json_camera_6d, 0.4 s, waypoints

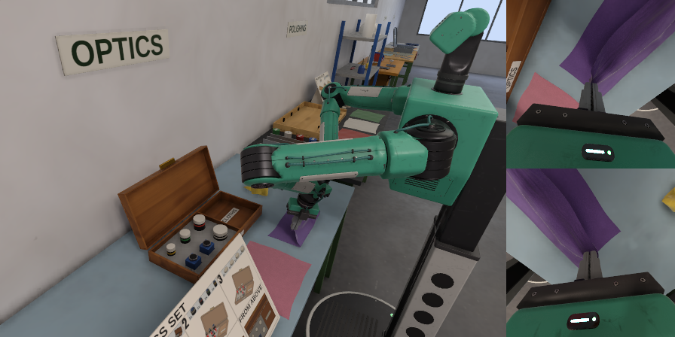R 251 148 1341, -26 80 55, -53 -59 60, 1. L 162 225 1190, -24 80 55, 97 20 14, 2. Base. Camera 829, 6 -87 -48
{"right": {"position": [0.251, 0.148, 1.341], "rotation": [-0.804, 0.137, -0.578, -0.535, -0.591, 0.604], "gripper": 0.001}, "left": {"position": [0.162, 0.225, 1.190], "rotation": [0.004, -0.567, 0.823, 0.970, 0.203, 0.136], "gripper": 0.002}, "base": [0.000, 0.000, 0.000]}

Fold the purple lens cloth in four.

{"right": {"position": [0.215, 0.157, 1.365], "rotation": [-0.786, 0.094, -0.611, -0.502, -0.674, 0.543], "gripper": 0.000}, "left": {"position": [0.127, 0.235, 1.214], "rotation": [0.021, -0.613, 0.790, 0.937, 0.288, 0.199], "gripper": 0.000}, "base": [0.000, 0.000, 0.000]}
